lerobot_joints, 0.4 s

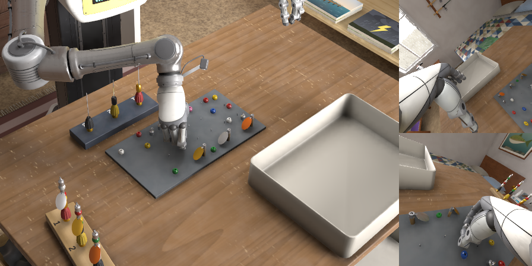R joints 76 45 -58 92 -133 95 -84, 709 -131 29, 12 12 -98, 80 -60 3, 1, tips 18 38 122, 19 64 123, 7 47 76, -10 44 68. L joints 99 54 -55 100 77 -98 65, 678 136 322, 0 0 -100, -100 0 0, 104, tips 9 10 133, 25 -112 135, 6 -113 135, -11 -113 131. Torso joints 571. Camera 1686 -809 1203, -58 43 -69, 56 83 5
{"right_j1.pos": 76.2, "right_j2.pos": 45.1, "right_j3.pos": -58.4, "right_j4.pos": 92.0, "right_j5.pos": -133.1, "right_j6.pos": 94.6, "right_j7.pos": -84.3, "right_grip.pos": 1, "right_thumb_x.pos": 17.6, "right_thumb_y.pos": 37.6, "right_thumb_z.pos": 121.9, "right_index_x.pos": 18.7, "right_index_y.pos": 63.8, "right_index_z.pos": 123.4, "right_middle_x.pos": 7.0, "right_middle_y.pos": 46.7, "right_middle_z.pos": 76.1, "right_ring_x.pos": -10.4, "right_ring_y.pos": 43.5, "right_ring_z.pos": 68.0, "left_j1.pos": 99.0, "left_j2.pos": 53.9, "left_j3.pos": -55.5, "left_j4.pos": 100.4, "left_j5.pos": 77.1, "left_j6.pos": -97.6, "left_j7.pos": 65.5, "left_grip.pos": 100, "left_thumb_x.pos": 8.8, "left_thumb_y.pos": 10.0, "left_thumb_z.pos": 133.1, "left_index_x.pos": 24.9, "left_index_y.pos": -112.5, "left_index_z.pos": 134.8, "left_middle_x.pos": 6.5, "left_middle_y.pos": -112.6, "left_middle_z.pos": 135.3, "left_ring_x.pos": -11.3, "left_ring_y.pos": -113.2, "left_ring_z.pos": 131.3, "t1.pos": 571.5}

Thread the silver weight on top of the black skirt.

{"right_j1.pos": 75.8, "right_j2.pos": 56.4, "right_j3.pos": -52.8, "right_j4.pos": 101.9, "right_j5.pos": -124.7, "right_j6.pos": 91.6, "right_j7.pos": -95.4, "right_grip.pos": 0, "right_thumb_x.pos": 17.6, "right_thumb_y.pos": 40.6, "right_thumb_z.pos": 120.9, "right_index_x.pos": 18.6, "right_index_y.pos": 61.5, "right_index_z.pos": 122.6, "right_middle_x.pos": 7.0, "right_middle_y.pos": 47.7, "right_middle_z.pos": 73.3, "right_ring_x.pos": -10.4, "right_ring_y.pos": 44.5, "right_ring_z.pos": 66.0, "left_j1.pos": 98.9, "left_j2.pos": 53.9, "left_j3.pos": -55.5, "left_j4.pos": 100.5, "left_j5.pos": 77.0, "left_j6.pos": -97.5, "left_j7.pos": 65.5, "left_grip.pos": 100, "left_thumb_x.pos": 8.8, "left_thumb_y.pos": 10.0, "left_thumb_z.pos": 133.1, "left_index_x.pos": 24.9, "left_index_y.pos": -112.5, "left_index_z.pos": 134.8, "left_middle_x.pos": 6.5, "left_middle_y.pos": -112.6, "left_middle_z.pos": 135.3, "left_ring_x.pos": -11.3, "left_ring_y.pos": -113.2, "left_ring_z.pos": 131.3, "t1.pos": 572.1}
